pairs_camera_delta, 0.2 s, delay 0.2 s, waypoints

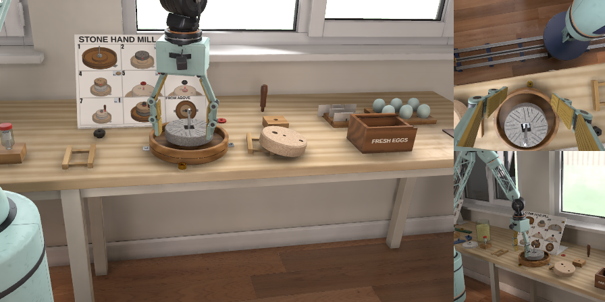R -115 -56 1211, -4 89 45, -99 -8 8, 122. Base. Camera 586, 4 -90 -43

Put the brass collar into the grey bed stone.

position x=-3 y=+50 z=-2 rotation rx=-1.0 ry=-2.7 rz=-1.4 grip=-80 | base forward=+0 left=+0 turn_left=+0.0
